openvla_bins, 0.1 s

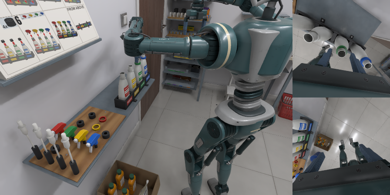R 287 -397 1039, -1 83 56, 94 -18 28, 110. L -56 -244 1074, -2 83 56, 10 -55 83, 57. Base. Camera 611, 1 -83 -56

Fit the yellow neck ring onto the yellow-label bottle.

128 128 128 128 128 128 255 128 129 116 128 126 127 132 128 128 128
